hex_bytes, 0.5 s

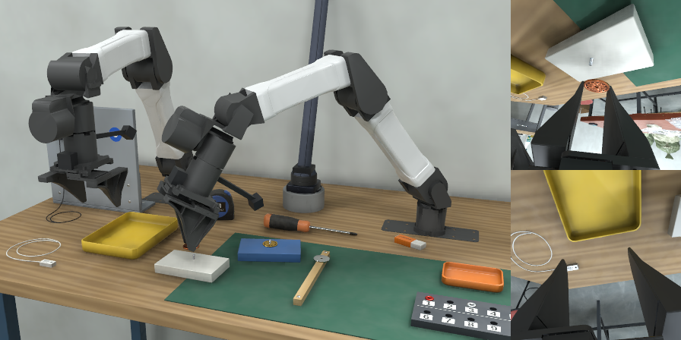R -302 361 1050, 0 100 0, 94 0 -35, 75. L -120 416 966, -49 86 -17, 35 2 -94, 29. Camera 1277, 0 28 96, 100 1 0

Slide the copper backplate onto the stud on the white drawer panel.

8008008008008008000008AE77E8A182682C83DAA5
